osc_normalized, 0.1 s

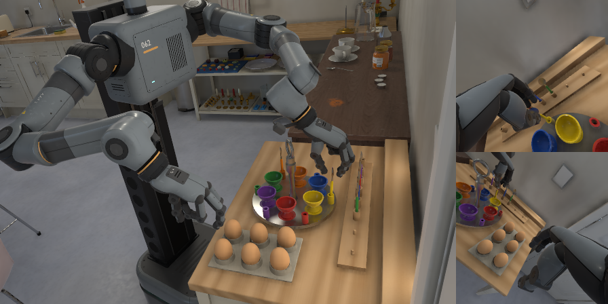R 521 -378 166, 0 0 -100, 94 34 0, 67, tips 16 5 123, 27 88 124, 6 89 125, -13 40 66. L 678 -46 123, 4 1 -100, -97 -25 -4, 22, tips 16 -28 123, 25 -66 125, 6 -66 124, -13 -40 66. Base. Camera 971 -782 655, -56 66 -50, 81 57 -14

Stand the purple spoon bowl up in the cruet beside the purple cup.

[0.000, 0.000, 0.000, 0.000, 0.000, 0.000, -0.39, 0.000, 0.000, 0.000, 0.000, 0.000, 0.000, 0.000, 0.000, 0.000, 0.000, 0.000, 0.000, 0.016, 0.053, 0.078, 0.000, 0.000, 0.000, 0.46, 0.000, 0.000, 0.000, 0.000, 0.000, 0.000, 0.000, 0.000, 0.000, 0.000, 0.000, 0.000, 0.000, 0.000, 0.000]
